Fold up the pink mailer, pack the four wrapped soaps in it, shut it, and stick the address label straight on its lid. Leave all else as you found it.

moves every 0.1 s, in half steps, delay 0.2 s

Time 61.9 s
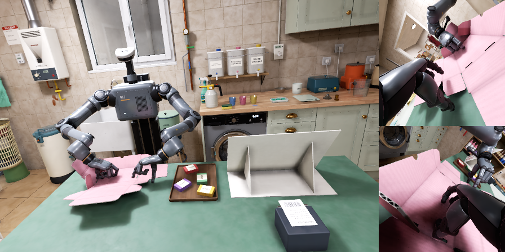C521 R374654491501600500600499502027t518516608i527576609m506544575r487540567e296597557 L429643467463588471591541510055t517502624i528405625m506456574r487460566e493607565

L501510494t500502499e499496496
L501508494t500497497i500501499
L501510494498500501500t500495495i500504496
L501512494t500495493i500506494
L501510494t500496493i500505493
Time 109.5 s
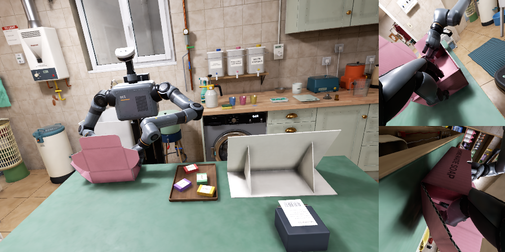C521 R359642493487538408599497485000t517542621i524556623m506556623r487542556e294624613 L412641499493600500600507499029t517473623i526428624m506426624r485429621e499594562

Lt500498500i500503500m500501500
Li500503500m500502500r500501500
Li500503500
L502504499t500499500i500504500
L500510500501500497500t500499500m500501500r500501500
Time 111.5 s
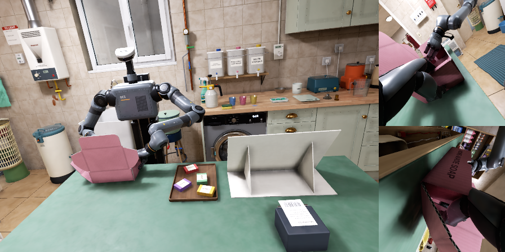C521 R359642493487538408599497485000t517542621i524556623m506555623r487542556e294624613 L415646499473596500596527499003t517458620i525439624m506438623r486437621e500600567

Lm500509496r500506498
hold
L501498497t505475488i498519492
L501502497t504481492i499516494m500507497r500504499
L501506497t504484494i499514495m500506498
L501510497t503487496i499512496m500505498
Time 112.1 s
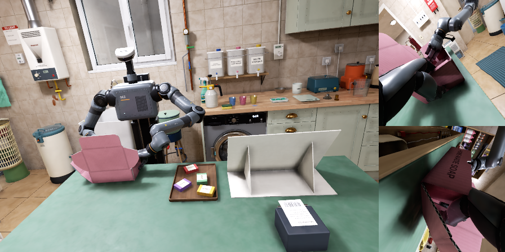C521 R359642493487538408599497485000t517542621i524556623m506555623r487542556e294624613 L415646499470595500595530499003t517459620i525440624m506438623r486437621e500601569

L499514498501500502500t503489496
L499514498501500494500t503490497m500504498
L499514498501500484500t503491497i499511496
L496514498502500479500t502492498
L496516498501500477500
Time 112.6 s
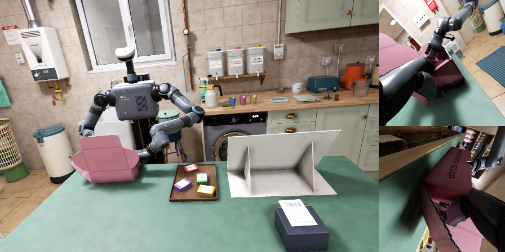C521 R359642493487538408599497485000t517542621i524556623m506555623r487542556e294624613 L415646499473596500596527499004t517460621i525440624m506438623r486437621e500600567

L497516499500500476500t502492498i499510497r500503499
L497516499500500476500
L496518498502498474500i499509497m500503499e490482478
L499518498503498476500m500502499e490482478
L500520500501500484500i500507498r500501500
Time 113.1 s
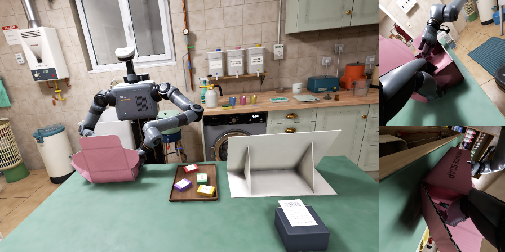C521 R359642493487538408599497484000t517542621i524556623m506556623r487542556e295624613 L414646499492600499600508499005t517461622i525441624m506439623r486439620e498597563

L502524499
hold
Lt501489496i499508497m500502500
hold
hold
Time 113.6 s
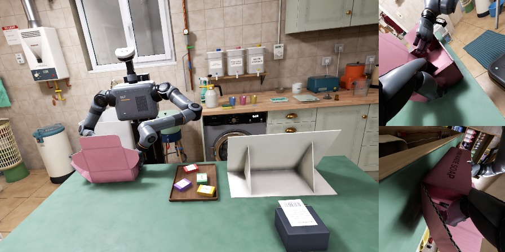C521 R359642493487538408599497484000t517542621i524556623m506555623r487542556e294624613 L414648499502600499600498499005t518462622i525441624m506440622r486439620e497594560

L503512501t502485495i499510497m500503499r500502499
L503508501t503474488i499517493m500507497r500504499
L502506499t504469484i498520491m500508496r500504498
Lm500509496
L502508499t505469484i498521491r500504498
hold
Rt503521490i499490496m500490495r500501500 Lm500509496
Rt503517493i499492497m500492497
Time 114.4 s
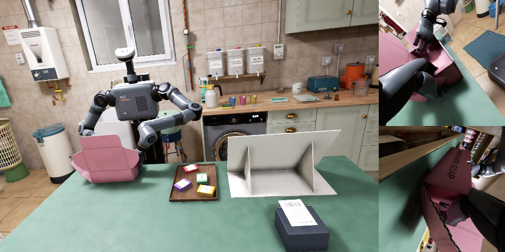C521 R359642493487538409599497485000t517542621i524556623m506555623r486542556e294624613 L414648499502600500600498499003t517461622i525442624m506440622r486440620e497594560

R499516498t502512496i500495498m500494498
Rt501504498i500498499m500498499
R498514497t500500499i500500499m500500499r500499500
Rt500499500i500501500m500501500
R496512498t500501500
Rt500500499i500501500m500501500
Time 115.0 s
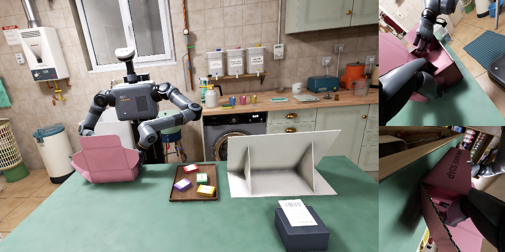C521 R360642493487538408599497485001t517540622i524557623m506557623r486542556e294624613 L414648499502600500600498499003t517461622i525442624m506440622r486440620e497594560

R499506498t500498500i500503500m500503500
R498478501t500491500i501507500m500508500r500499504
R498448504t500491501i500505501m500505501r500499505
R498438504502498499500t500488501i501506501m500506501r500498506
R499444506511496498500t500493501i500504501m500504501r500499506
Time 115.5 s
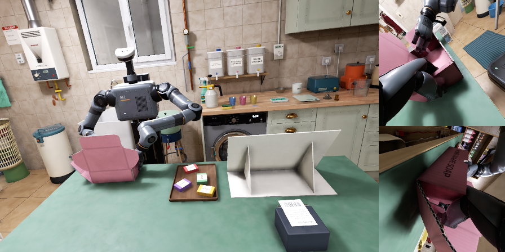C521 R359637493487536408599497485013t517533622i525563624m506563623r487541559e293623613 L414648499503600500600497499003t517461622i525442624m506440622r486440620e497594560

R498456508521492495500t500495501i500504500m500504500r500500505
R498466511527488493500t500497501i500504500m500504500
R498470511532486493500r500500502
R498472511534486493500t500498500i500503500m500503500
R498470511534486493500t500498500i500502500
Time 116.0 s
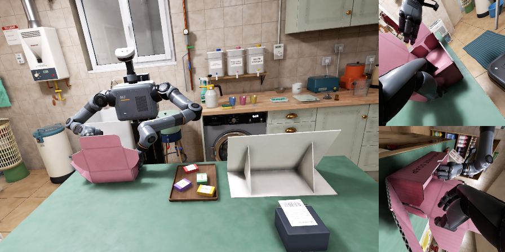C521 R359625497497554416600494492028t517525623i525569624m506569624r487541566e277602602 L414648499503600500600497499003t517461622i525442624m506440622r486440620e497594560

R501472512532486493500t500497500i500503500m500503500e473364461
R500472510532486493500e486370469
R496474508532488493500e497392475 Le500500500
R492476506533490492500t500497500i500502500m500502500e504428481 Lt505470485i498520491r500503499e499500498
R489478502536492492500t500498500
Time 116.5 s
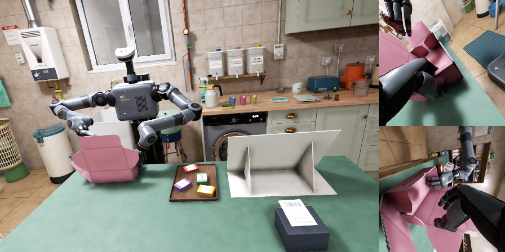C521 R359618500511576436599488503034t516522623i526572624m506572624r487540566e270568592 L414648499503600500600497499003t517461622i525442624m506440622r486440620e497594560

R488478501535494491500t500497500i500503500m500503500
R486478497536496489500i500502500
R482480495538498491500t500497500i500503500m500503500
R483480493538498491500
R483484493536498489500t500496500i500503500m500503500
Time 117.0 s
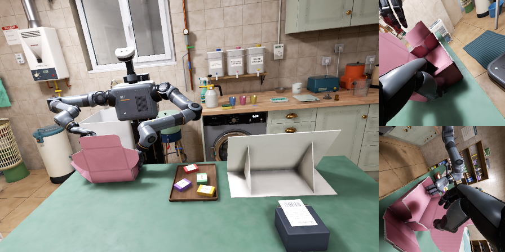C521 R356613502520590460598480503040t516519623i526575624m506575624r487540566e271566589 L414648499503600500600497499003t517461622i525442624m506440622r486440620e497594560

R480484492536498489500t500498500i500501500m500501500
R480482492535498491500t500497500i500503500m500503500
R483482493533498492500
R489490495524498496500
hold
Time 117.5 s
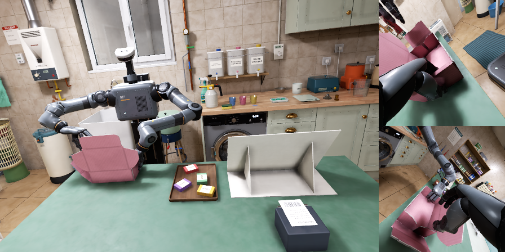C521 R351608501529595491595470497047t516515623i526578625m506578624r487540566e273573581 L414648499503600500600497499003t517461622i525442624m506440622r486440620e497594560

hold
hold
Rt500497501i500503501m500501501
Rt500490501i501511501m500507501r500499510
Rt501481500i502516501m500516501r500506532
Rt501478498i502522498m500523500r498537552
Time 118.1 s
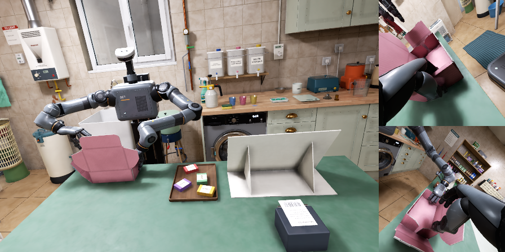C521 R350607501531595499595469495052t516513624i527581625m506580625r487540567e275575578 L414648499503600500600497499003t517461622i525442624m506440622r486440620e497594560

R499500498502500499500t501482497i501514498m500521499r495563544
Ri501510498r496554525
Rr497536503
Rr499515498
hold
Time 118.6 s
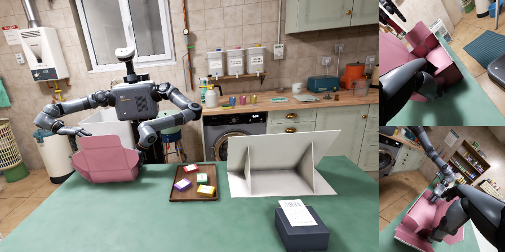C521 R350607501531595499595469495096t517488622i529606623m506607624r483599623e275575578 L414648499503600500600497499003t517461622i525442624m506440622r486440620e497594560

Rt500507502i500499500m500498500r500501499
R493504500i500496501m500494500r500496500e498494504 Li499519492m500510496
R481508501499500498500t500508502i499494501e495492511
R476510500i499492501m500494500r500496500e493492515 Lt504471486
R474510501501500497500t500504500m500494500r500496500e495498513
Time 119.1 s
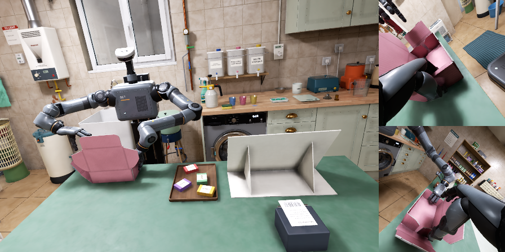C521 R348607501531595499595469495092t517494623i529602624m506602624r482603621e274574579 L414648499502600500600498499003t517461622i525442624m506440622r486440620e497594560

R475512503501500497500t499504500i500495500m500494500r500496500
R476512500501500497500t499504500i500495500m500494500r500496500 Lt504472486i499518492m500509495
R476510500501500497500t500502500i500498500m500499500r500495500
R477510501501500497500t500507500i500497500m500498500r501492500 Lt504473487r500503499
R475512503501500497500t500501500i500499500r500500499
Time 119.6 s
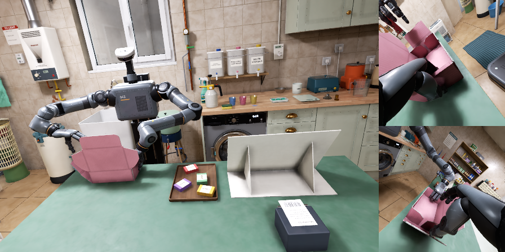C521 R342610502534594498594466495078t517499624i528594625m506595624r483597621e273574582 L414648499503600500600497499003t517461622i525442624m506441622r486440620e497594560

R474510501501500497500t500505500i500495500m500495500r500497500 Lt504472486
R476510500501500497500t500503500i500495500m500495500r500495500
R476510500501500497500t500504500m500495500r501494500
R477510501501500497500t500504500i500495500m500495500r500495500
R475510503501500497500t500504500i500495500m500495500r500495500
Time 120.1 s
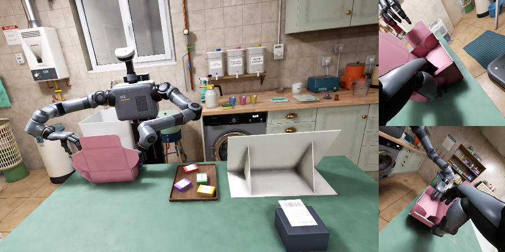C521 R335612503537593498593463495067t517505624i527588625m506590624r484589621e272574585 L414648499503600500600497499003t517461622i525442624m506441622r486440620e497594560

R474510501t500504500i500495500m500495500r500495500
R476510500501500497500t500504500i500495500m500495500r500495500e497496507
R476510500t500504500m500495500r500495500
R475510503501500497500t500504500i500496500m500495500r500495500
R475510503t500504500i500496500m500495500r500495500
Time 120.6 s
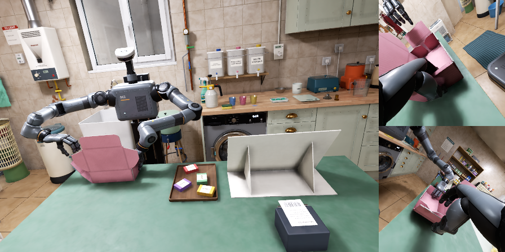C521 R328615503539592498592461495055t517511624i527581625m506582624r484582621e271574587 L414648499503600500600497499003t517461622i525442624m506441622r486440620e497594560

R474510501501500497500t500504500i500495500m500495500r500495500
R476510500501500497500t500504500m500496500
R477510501501498497500t500504500
R484506501t500505500i500496500r500499500
R494502499500500500500t501514498i499491499m500496500
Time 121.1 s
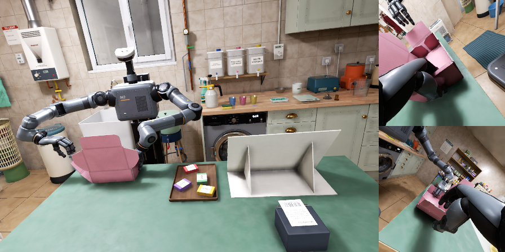C521 R321617504542591498591458495043t517516624i526576625m506576624r485576621e271576589 L414648499503600500600497499003t517461622i525442624m506441622r486440620e497594560

Rt499500500i500499500m500500501
Rt500498500i500503500m500500501
Rm500501500
hold
R503514498t500499500
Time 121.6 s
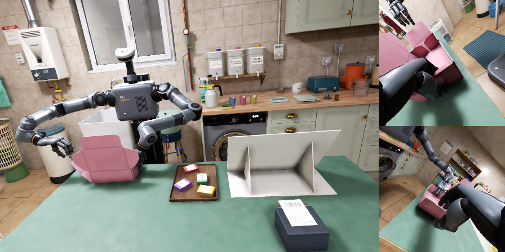C521 R320618504542591498591458495039t517519623i526574625m506575625r485576621e271576589 L414648499503600500600497499003t517461622i525442624m506441622r486440620e497594560

R508546497
R518562497
R538550498e505522494
R551526496499500498500t500501500i500499500r500497500e506516491
R552512498498500494500t500510498i500495499m500497499e505518494
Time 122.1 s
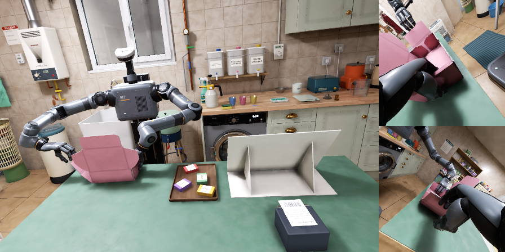C521 R323627504542591499591458495040t517519624i526575625m506575625r485576621e272580588 L414648498503600500600497499003t517461622i525442624m506441622r486440620e497594560

R545508498499500488500t501519496i499490498m500495499r500495500e505520494
R542508498500500486500t503530491i499483496m500491498
R542506498500500486500t503526491i499484496m500491498r500497500
R542506498499500481500t502518494i499488497m500491498
R540508499499500477500t500507498i500495499
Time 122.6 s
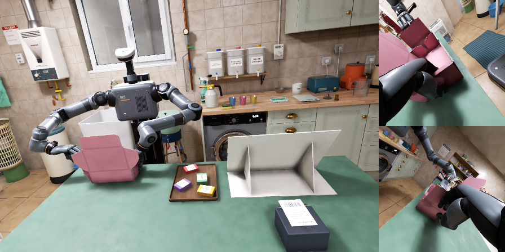C521 R336630503550587498587450496008t519541618i525562622m506568623r485571621e274585586 L414648498503600500600497499003t517461622i525442624m506441622r486440620e497594560

R539510497500500471500t499495503i500501501m500500501
R541510496500500468500t498482506i501508502m500506502e526562499
R542510498498500470500t498476507i501511503m500509503r500501500e533570502
R545510498497500475500i501509502r500501500e534562501
R547510497500500486500t499488502i501506501m500507501e528544498
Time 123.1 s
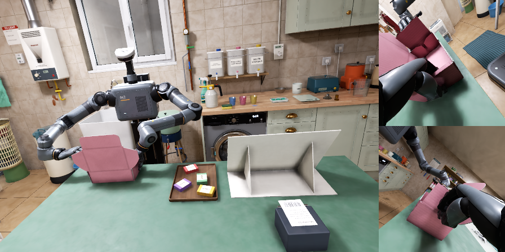C521 R349631503572570497570428497014t517535621i525565623m506566623r485570621e280602586 L414648498503600500600497499003t517461622i525442624m506441622r486440620e497594560

R542506498500500493500m500503501r500501500e517522496
R526504499i500506501m500504501
hold
hold
Ri500500501 Lt504471486m500510495r500504498
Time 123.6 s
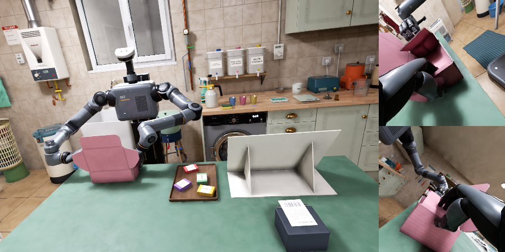C521 R357632502577564496564423497031t516523623i526571624m506571624r485571621e284608585 L414648498503600500600497499003t517461622i525442624m506441622r486440620e497594560

R504504499502500506500t500498500i500501500m500504501r500502500
R506506498503500518500
R508506497501500526500t500496501i500503500m500507501r500503500
R509506496500500532500t501497500i500502500 Li499517493r499503499
R509508496501500533500t501497500i500502500m500506501r500502500
R508508497502500530500
